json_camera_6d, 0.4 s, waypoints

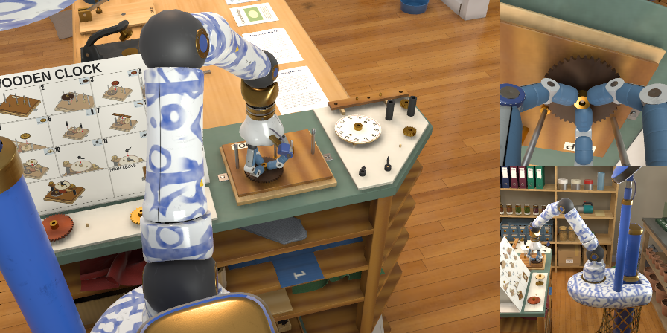R 29 4 1278, 5 76 65, -100 2 5, 12, tips 0 -15 133, 12 6 133, -12 7 132. Base. Camera 1788, -5 -76 -65
{"arm": {"position": [0.029, 0.004, 1.278], "rotation": [-0.029, 0.651, -0.759, -0.998, 0.017, 0.053], "gripper": 0.012, "thumb": [0.000, -0.015, 0.133], "index": [0.012, 0.006, 0.133], "middle": [-0.012, 0.007, 0.132]}, "base": [0.000, 0.000, 0.000]}

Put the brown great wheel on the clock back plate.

{"arm": {"position": [0.018, -0.030, 1.245], "rotation": [-0.039, 0.652, -0.757, -0.998, 0.011, 0.061], "gripper": 0.019, "thumb": [0.000, -0.018, 0.132], "index": [0.016, 0.007, 0.132], "middle": [-0.016, 0.008, 0.132]}, "base": [0.000, 0.000, 0.000]}
